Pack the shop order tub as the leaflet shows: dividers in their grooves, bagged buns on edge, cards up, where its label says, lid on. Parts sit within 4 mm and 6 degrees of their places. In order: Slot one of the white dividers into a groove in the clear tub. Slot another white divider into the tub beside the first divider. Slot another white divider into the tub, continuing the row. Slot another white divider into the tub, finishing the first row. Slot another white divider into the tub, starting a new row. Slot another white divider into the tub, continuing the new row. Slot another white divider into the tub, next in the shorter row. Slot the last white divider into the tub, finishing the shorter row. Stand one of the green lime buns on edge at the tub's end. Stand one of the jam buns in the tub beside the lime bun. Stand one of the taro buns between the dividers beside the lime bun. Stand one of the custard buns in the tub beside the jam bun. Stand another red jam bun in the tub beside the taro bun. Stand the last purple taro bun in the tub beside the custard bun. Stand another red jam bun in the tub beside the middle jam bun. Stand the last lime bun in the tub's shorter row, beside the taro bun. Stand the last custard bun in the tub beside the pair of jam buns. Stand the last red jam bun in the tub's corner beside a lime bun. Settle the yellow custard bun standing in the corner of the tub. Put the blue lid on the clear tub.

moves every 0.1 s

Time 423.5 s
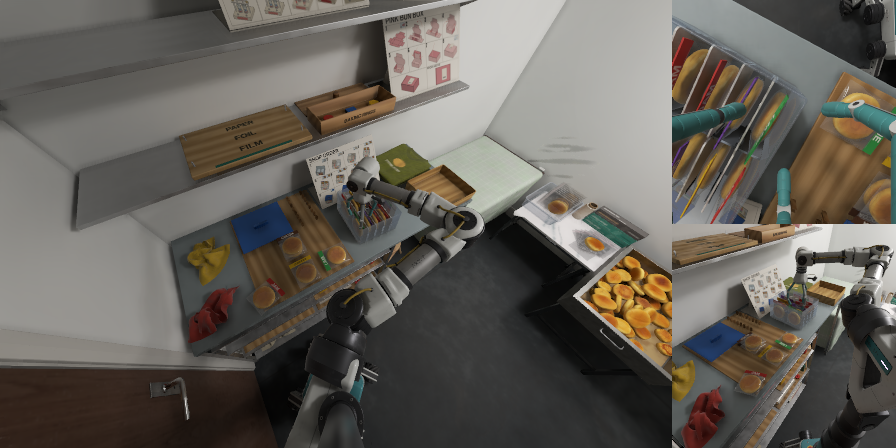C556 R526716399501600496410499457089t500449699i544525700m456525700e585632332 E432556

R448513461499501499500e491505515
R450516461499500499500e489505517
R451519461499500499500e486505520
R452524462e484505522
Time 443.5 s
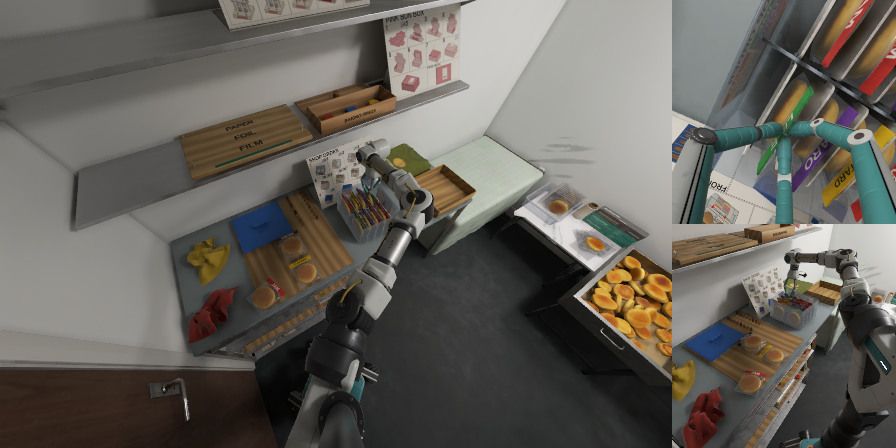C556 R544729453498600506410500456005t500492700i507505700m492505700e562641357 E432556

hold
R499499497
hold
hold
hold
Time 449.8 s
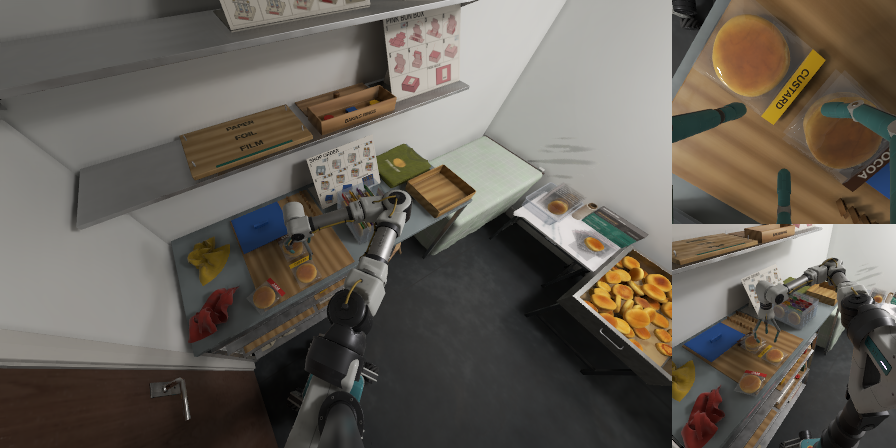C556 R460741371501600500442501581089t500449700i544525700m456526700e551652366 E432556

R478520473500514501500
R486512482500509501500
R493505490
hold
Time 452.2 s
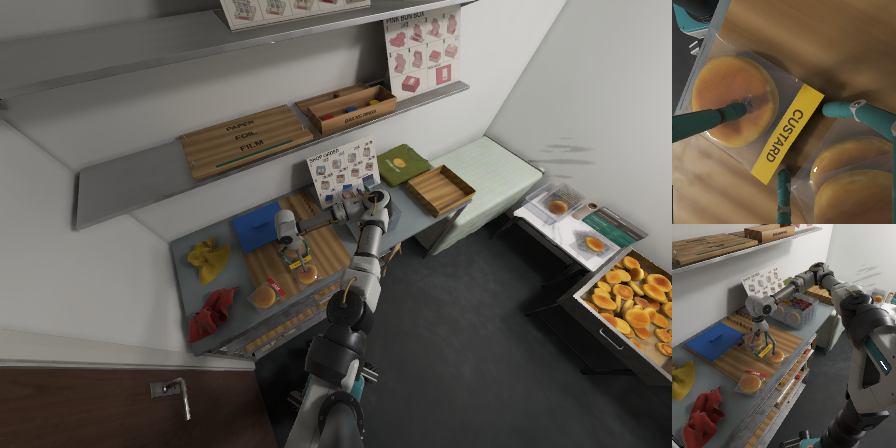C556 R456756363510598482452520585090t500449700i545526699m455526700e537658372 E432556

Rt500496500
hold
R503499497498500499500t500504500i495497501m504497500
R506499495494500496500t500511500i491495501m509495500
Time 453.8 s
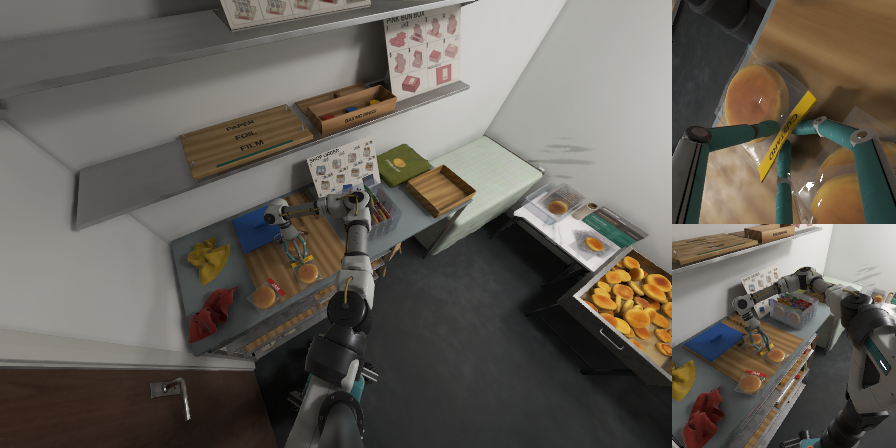C556 R457754363529582450460558571012t500488700i510506700m489506700e520663375 E432556

R500495497
R502486496
R503473494501499502500
R503461494502499503500
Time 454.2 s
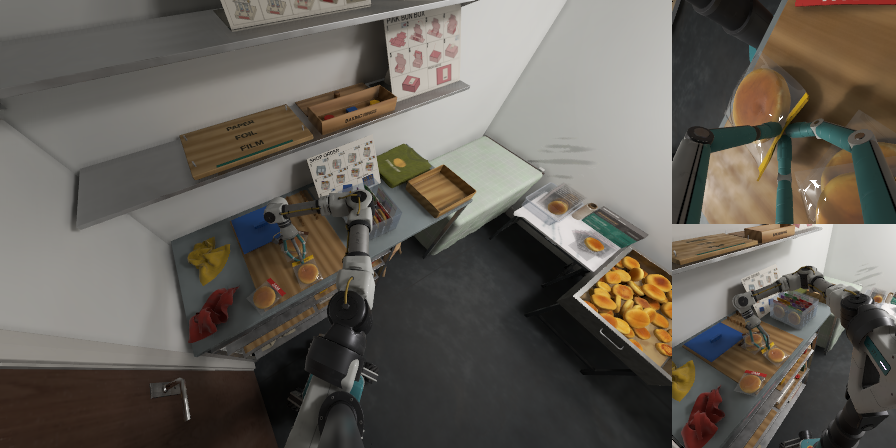C556 R458749362528582451459557571003t500491699i506505699m494504698e522662375 E432556

R503451495504499506500
R501443499506498510500
R503439505508495513500
R508438511509492515500
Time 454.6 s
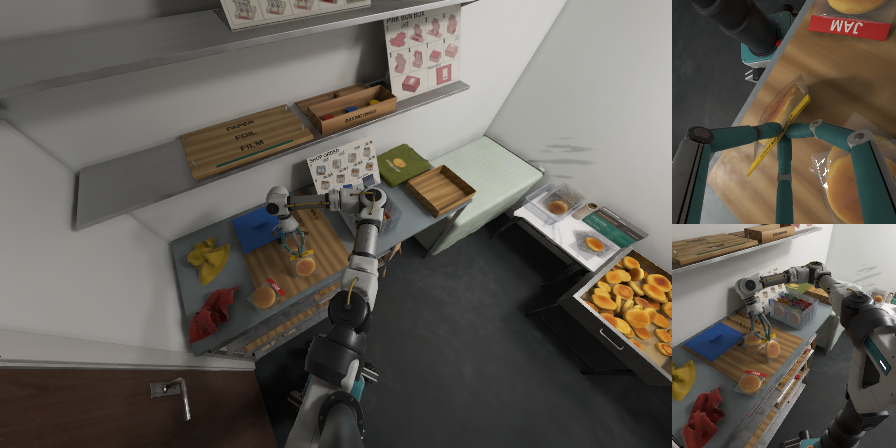C556 R458730363520589458450546574003t500491699i505505698m494504698e532657374 E432556

R518440516509489514500
R529445521508486513500
R540451524506483510500
R547457526505481508500
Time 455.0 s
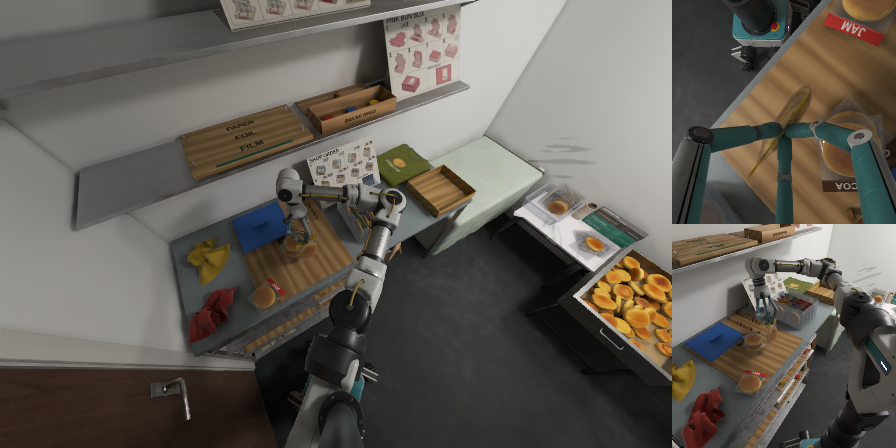C556 R467713372512595470432530567002t500491699i505504698m494504698e545653369 E432556

R550461527504480506500e535500484
R551463527504479505500
R552464527503479505500e530497483
R553465527503479504500e530485481
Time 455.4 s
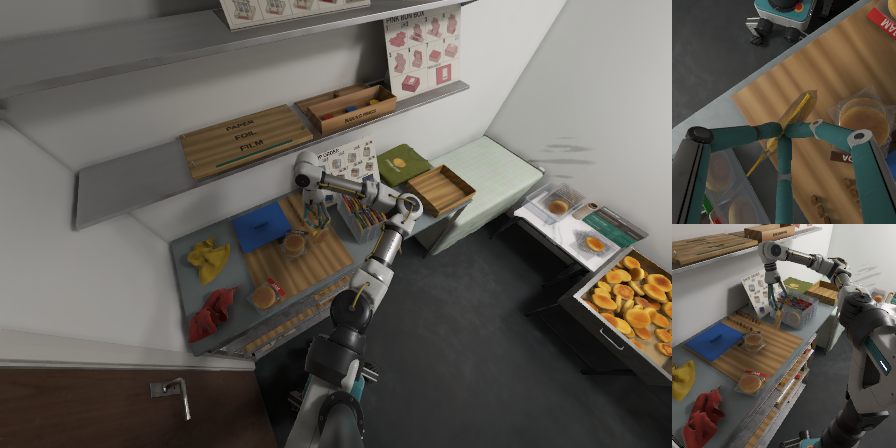C556 R484701382511597477416521550002t500491699i505505698m495504698e557653363 E432556

R555466528504479503500e531475478
R555469528505479502500e530469476
R556471528505479502500e529465473
R557474528505478501500e527461471
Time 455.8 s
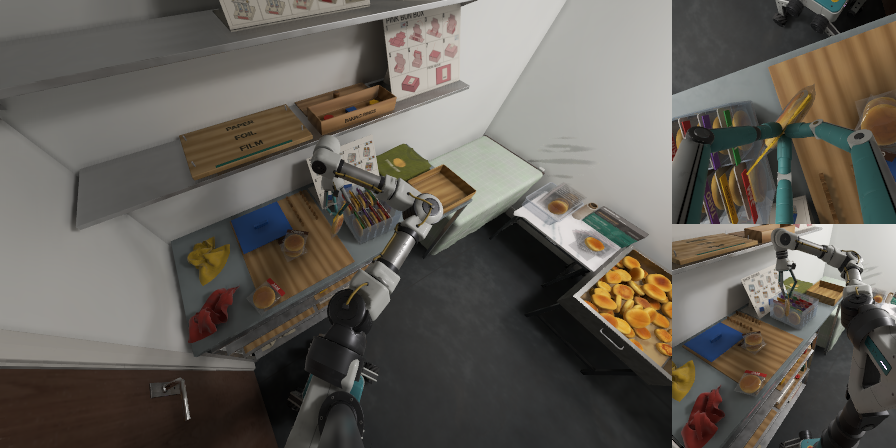C556 R503691392512598484406516529002t500491699i506505698m495504698e567643355 E432556

R558478529505478500500e524458469
R558481529505478499500e520454467
R559485530505479498500e515453467
R559488530505479498500e510453468
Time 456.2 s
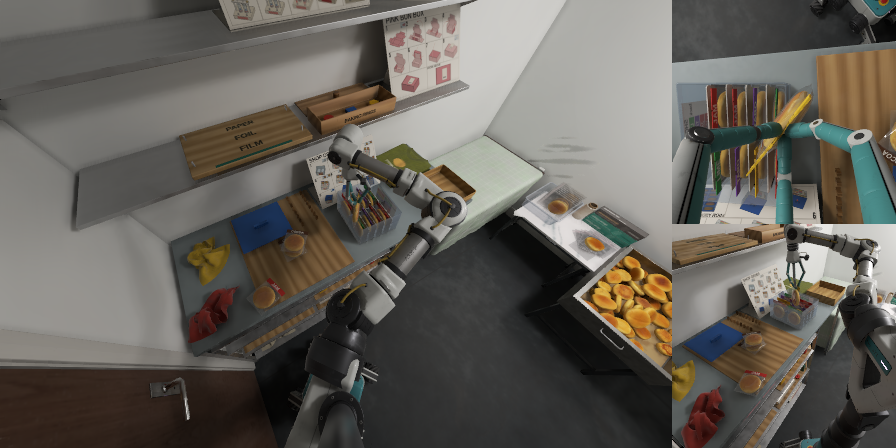C556 R524685404516598493401516505002t500491699i506504698m494504698e575628343 E432556

R559492530505479497500e508467473
R560495530505479496500
R560499530505479495500
R560501530505479494500
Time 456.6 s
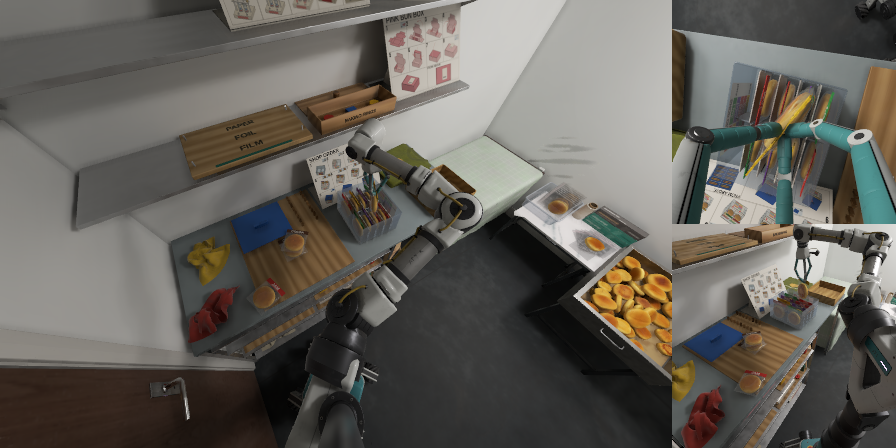C556 R545684415520598502404520482002t500491699i506504698m494504698e578620335 E432556

R558503528505480493500
R554503526504482493500
R546503522504485493500t500503499
R536502517503488495500
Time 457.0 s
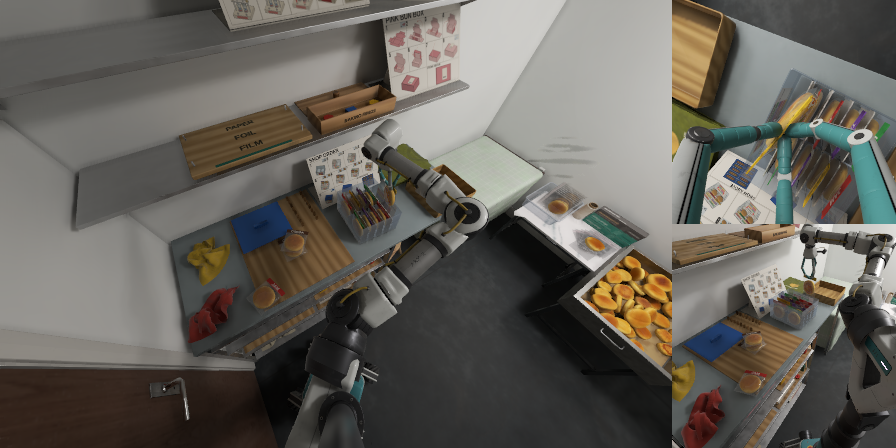C556 R563685424526596511411528463002t500491699i506504698m494504698e581621331 E432556

R524501511502492496500
R513500505
R504499502
hold
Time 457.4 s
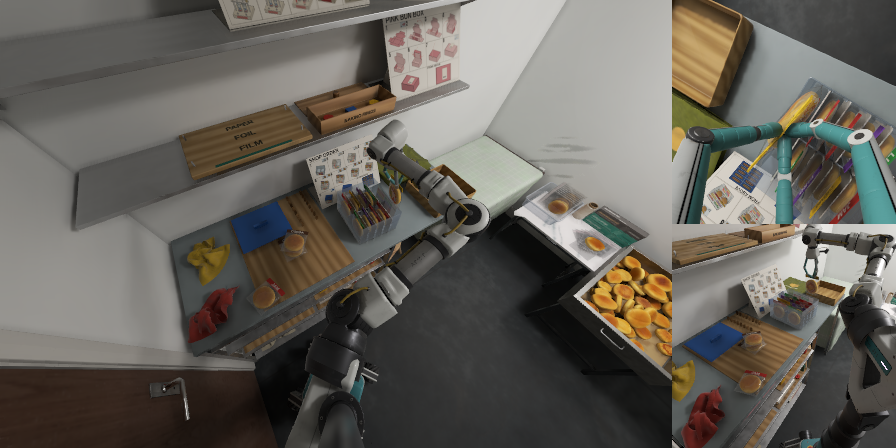C556 R568686427528595513414531459002t500491699i506505699m495504698e582621330 E432556

R499498499501500499500
hold
hold
R499499498500500500500
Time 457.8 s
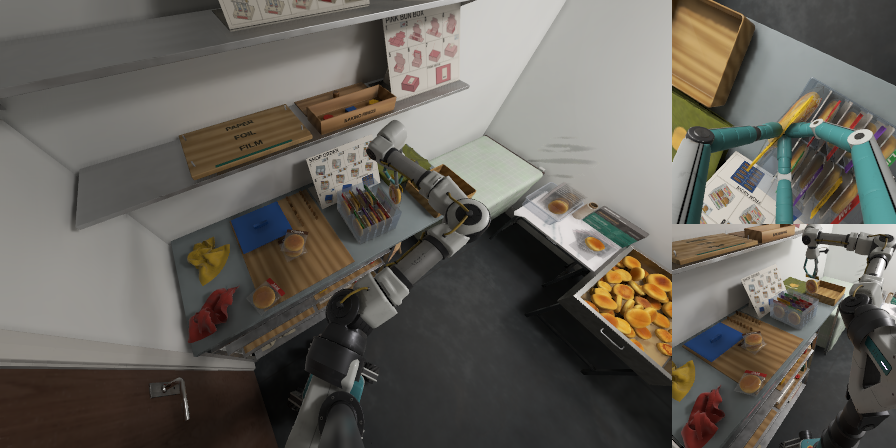C556 R568686427528595514414532459002t500491699i506505699m495504698e582621330 E432556

hold
hold
R499498499
hold
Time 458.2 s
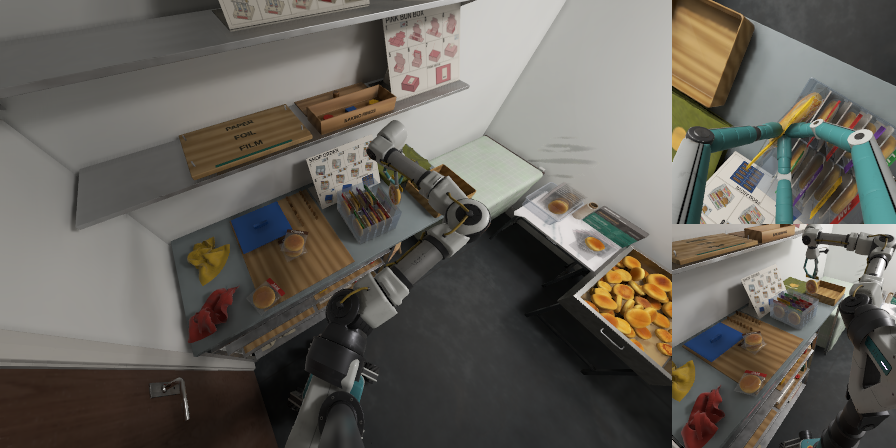C556 R568686427528595514414531459002t500491699i506505699m494504698e582621330 E432556

hold
hold
hold
hold
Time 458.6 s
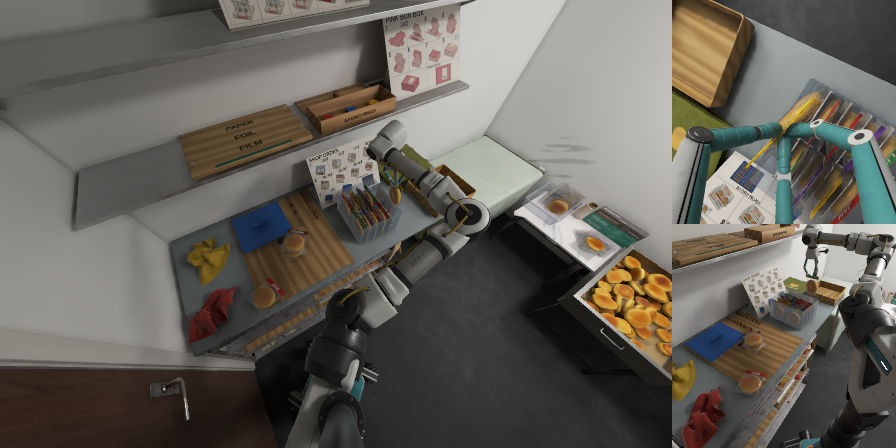C556 R568686427528595514414531459002t500491699i506505699m494503698e582621330 E432556

hold
hold
hold
hold
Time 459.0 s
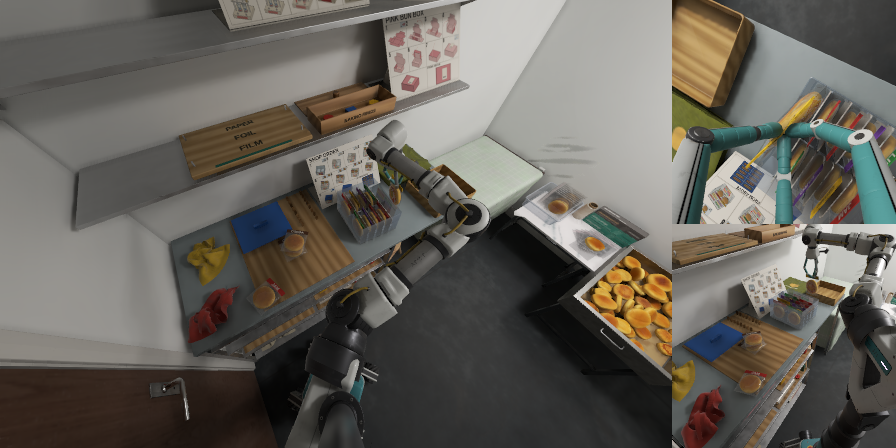C556 R568686427528595514414531459002t500491699i506505699m494503698e582621330 E432556

hold
hold
R499499498501497501500
R500499497502495501500
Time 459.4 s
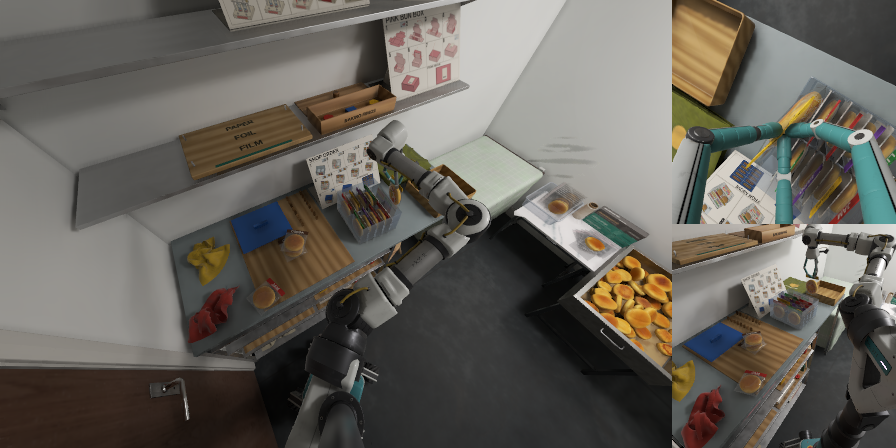C556 R568686427528595515415531458002t500491699i506505699m494503698e582621330 E432556

R501498495504492502500
R501498495505491502500
R501498495505491502500
R500499496504492501500
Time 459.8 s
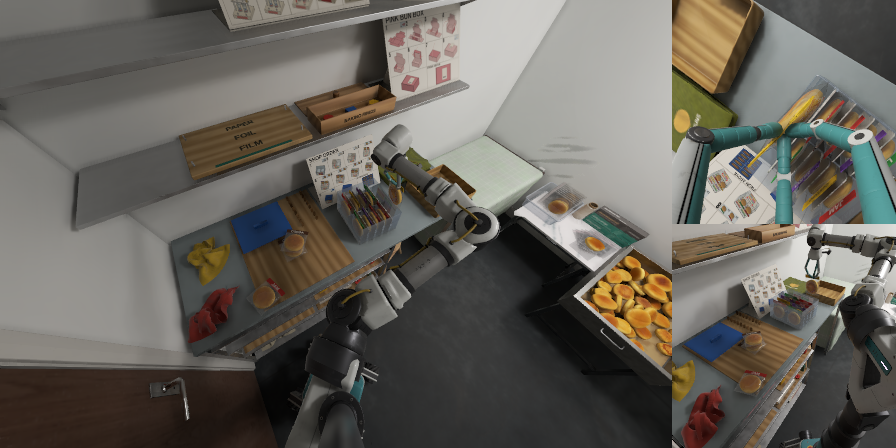C556 R568686426524595522419532451002t500491699i506505699m494503698e586622324 E432556

hold
R499499498
hold
hold
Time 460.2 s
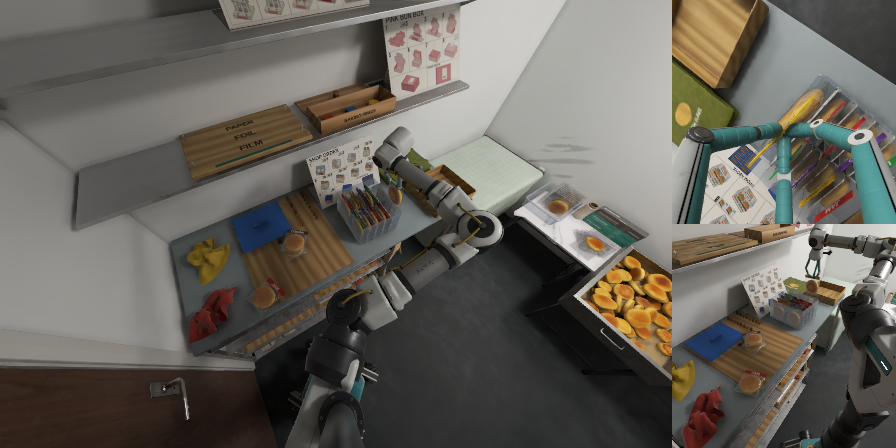C556 R568686426523594524420532449002t500491699i506505699m494503698e587623322 E432556

hold
hold
R499498500
hold
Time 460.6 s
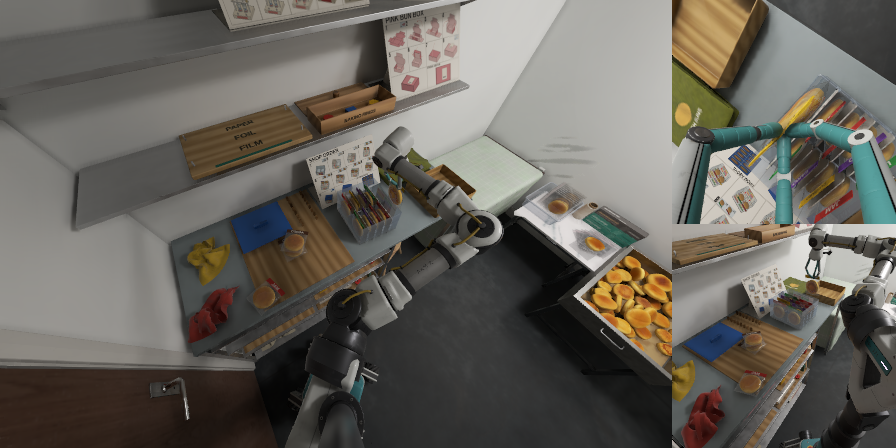C556 R568686426523594524420532449002t500492699i506505699m495503698e587623322 E432556

hold
hold
hold
hold
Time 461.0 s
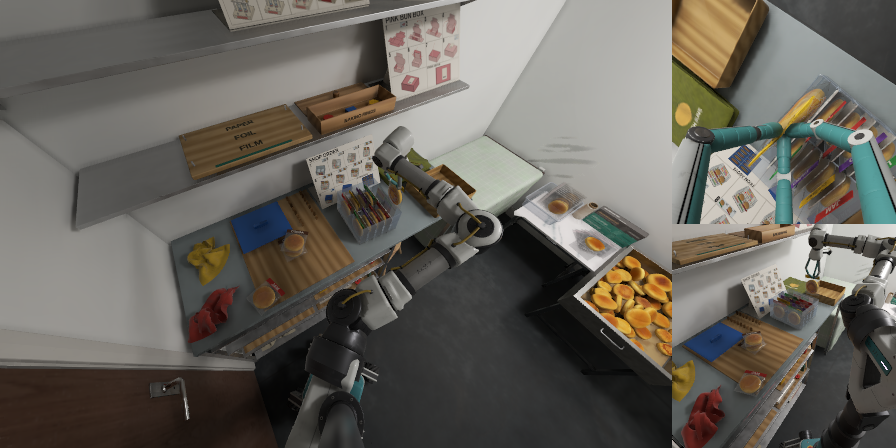C556 R568686427523594524420532449002t500492699i506505699m495503698e587623323 E432556

hold
hold
hold
hold
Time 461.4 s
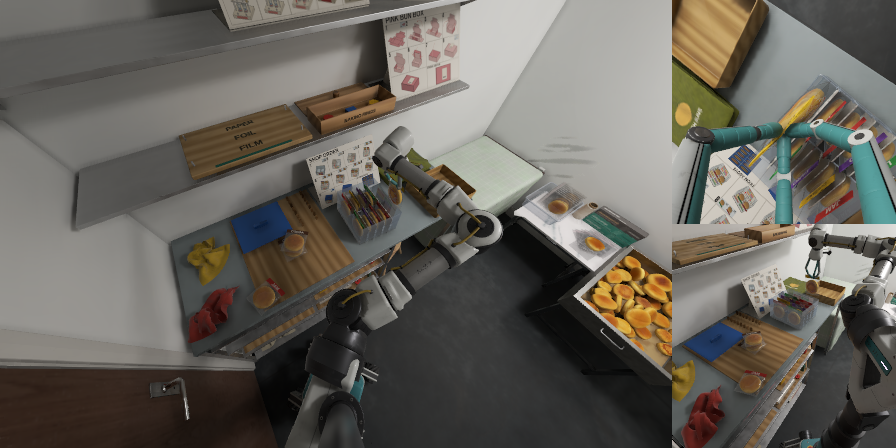C556 R568686426523594524420532449002t500492699i506505699m495503698e587623323 E432556

hold
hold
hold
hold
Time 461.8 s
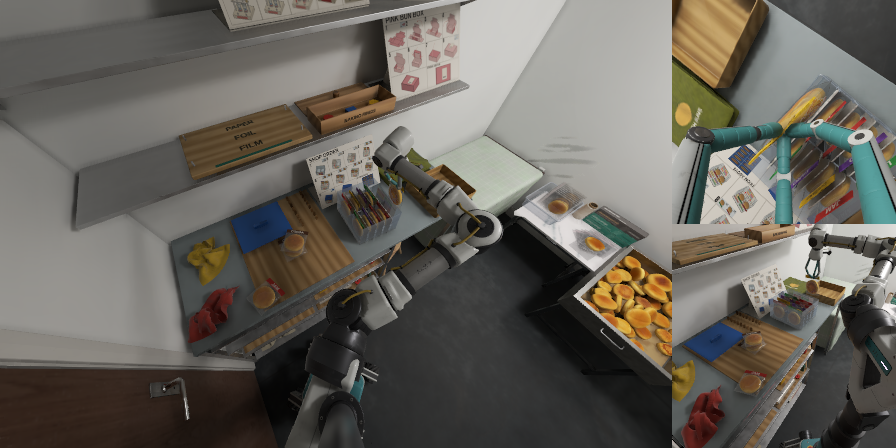C556 R568686426523594524420532449002t500492699i506505699m495503698e587623323 E432556

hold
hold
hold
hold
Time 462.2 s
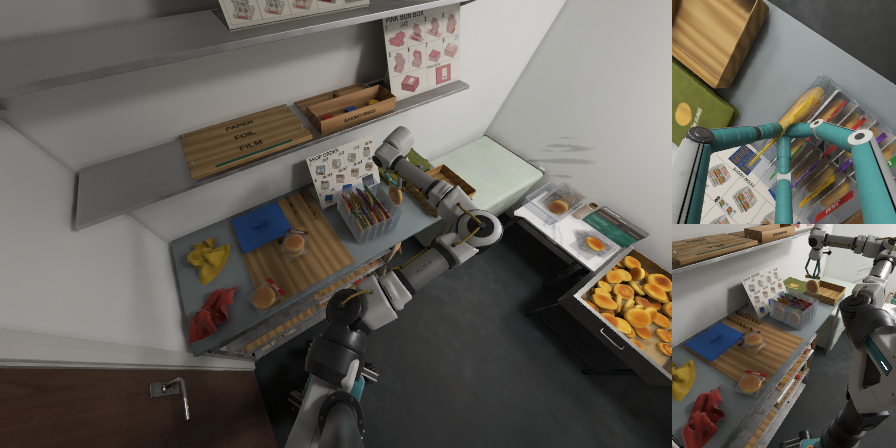C556 R568686426523594524420532449002t500492699i506505699m495503698e587623323 E432556

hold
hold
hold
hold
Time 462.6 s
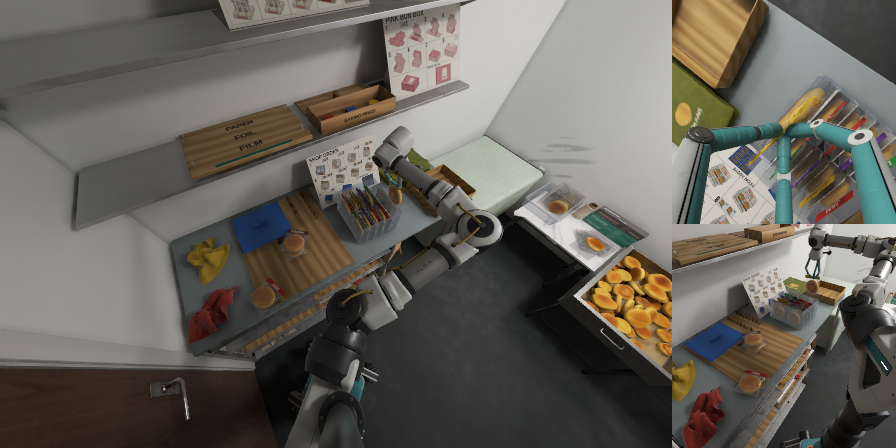C556 R568686426523594524420532449002t500492699i506505699m495503698e587623323 E432556

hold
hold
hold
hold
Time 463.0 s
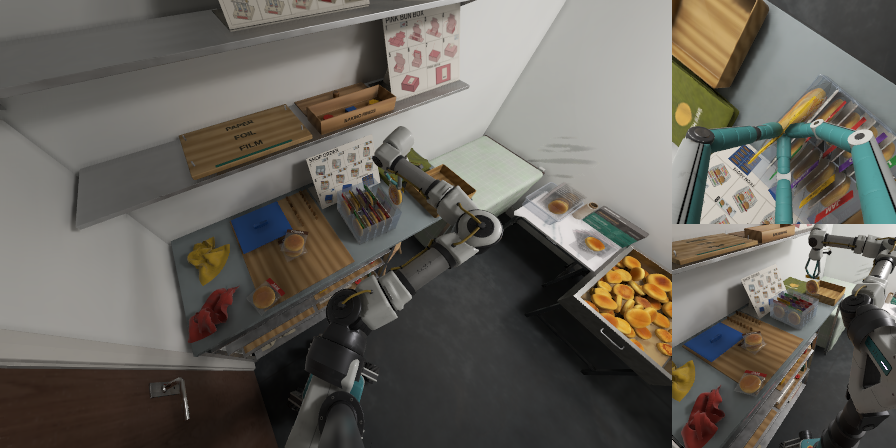C556 R568686426523594524420532449002t500492699i506505699m495503698e587623323 E432556

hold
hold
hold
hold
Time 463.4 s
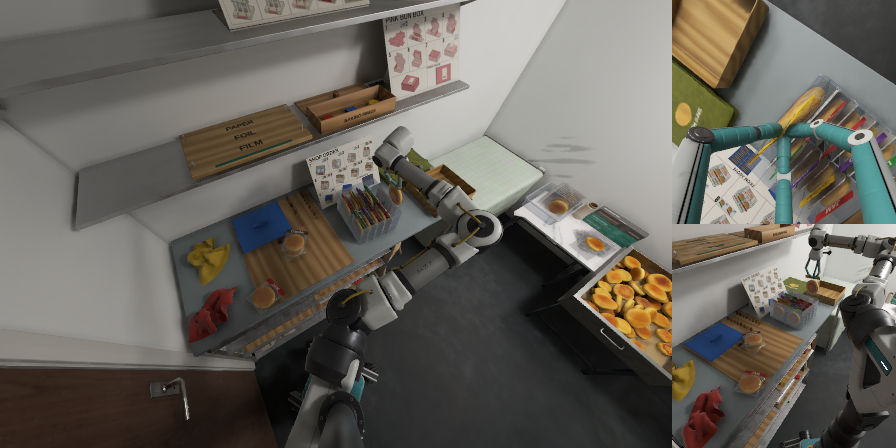C556 R568686426523594524420532449002t500492699i506505699m495503698e587623323 E432556

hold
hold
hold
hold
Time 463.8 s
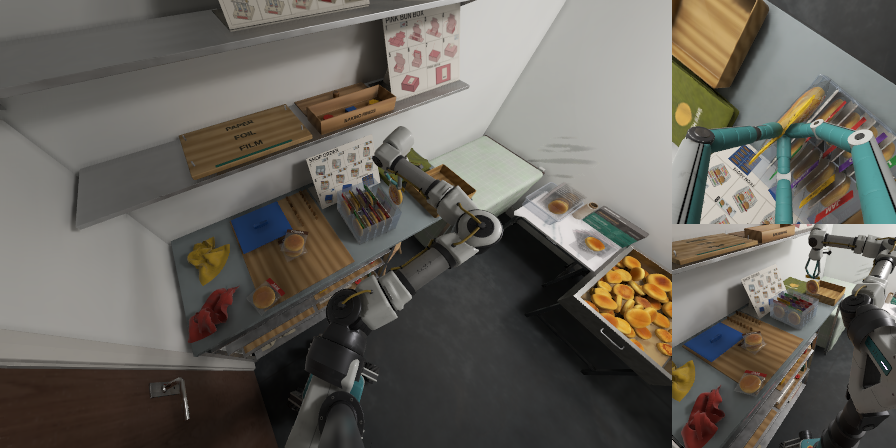C556 R568686426523594524420532449002t500492699i506505699m495503698e587623323 E432556

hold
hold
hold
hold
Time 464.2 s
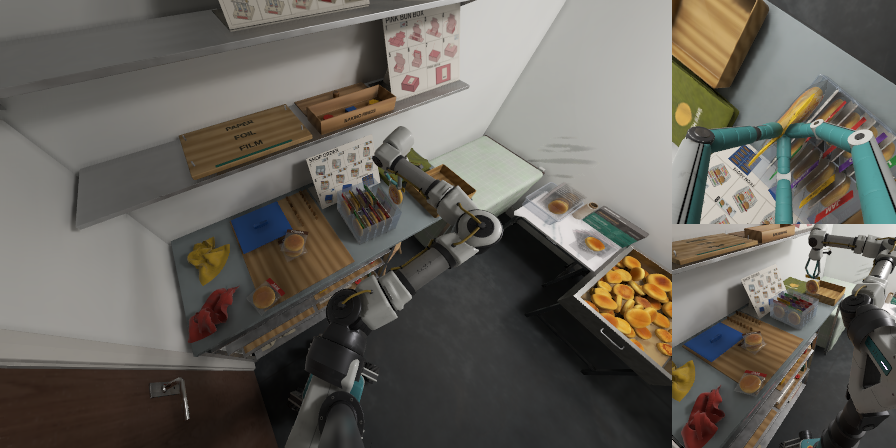C556 R568686426523594524420532449002t500492698i506505699m495503698e587623323 E432556

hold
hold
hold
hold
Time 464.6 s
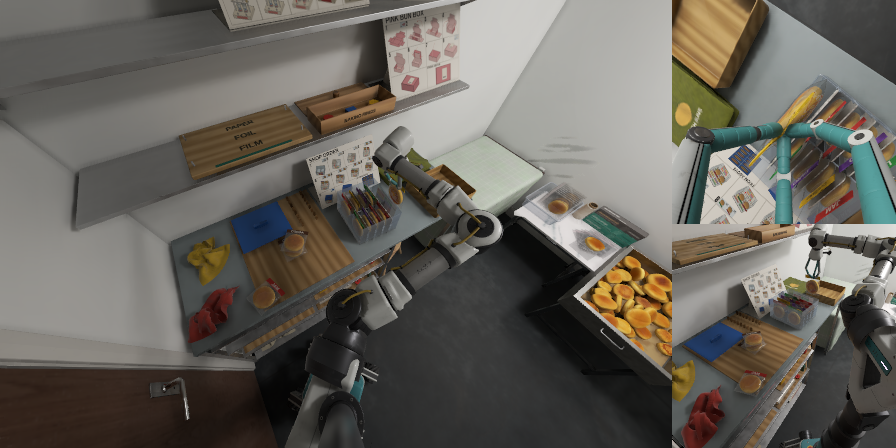C556 R568686426523594524420532449002t500492698i506505699m495503698e587623323 E432556

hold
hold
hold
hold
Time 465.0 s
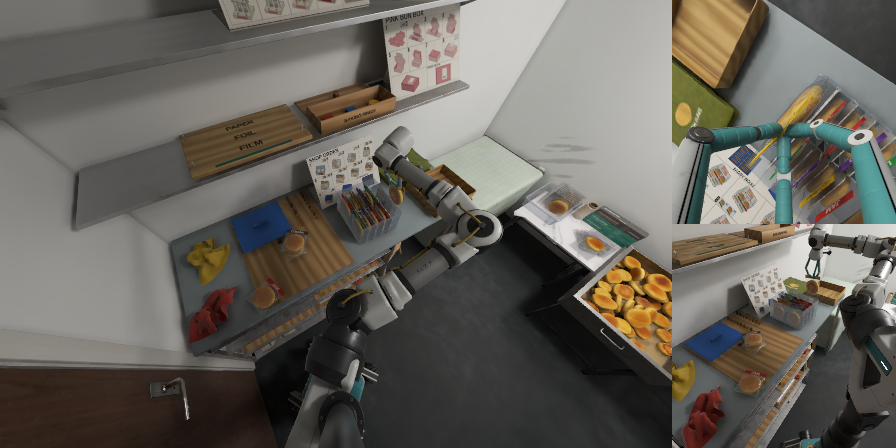C556 R568686426523594524420532449002t500492698i506505699m495503698e587623323 E432556

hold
R497499500500499500500
R496500502
R495500503500498500500t500502500i499497499
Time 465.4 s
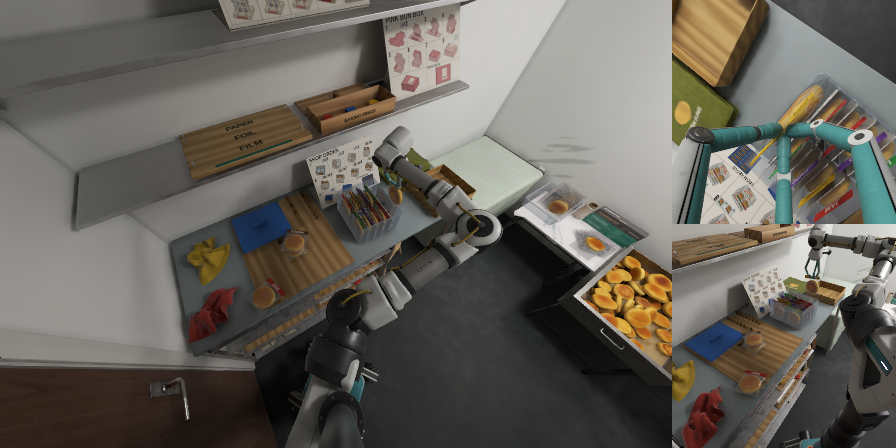C556 R568686427523594524421532448002t500492698i506505699m495503698e587623323 E432556

R495501504i499498499m500500501
R496501504500499499500
R496502503500499499500
R497509502i499498500
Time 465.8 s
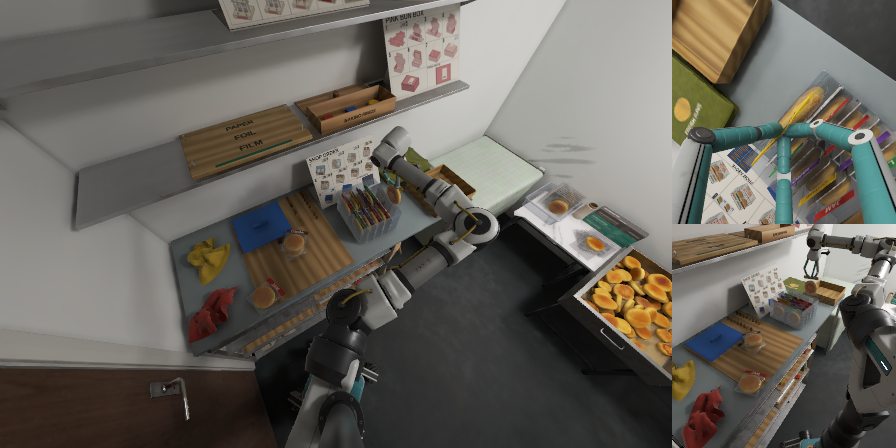C556 R567687429523594524422533447002t500492699i506505698m494504699e586623325 E432556

R497518500m501499499
R498529499
R499536499
R499540498
